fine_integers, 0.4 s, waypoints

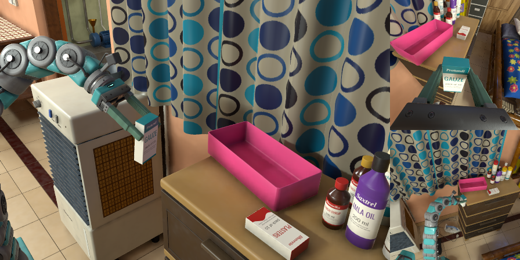R 383 -389 1082, 26 -81 -53, -95 -31 0, 51. Camera -6 -1031 1489, 56 67 -48, 77 -64 0
38289,-38911,108193,18867,-13785,10547,5129

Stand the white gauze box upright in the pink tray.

44835,-41632,112886,18470,-11726,12733,5012
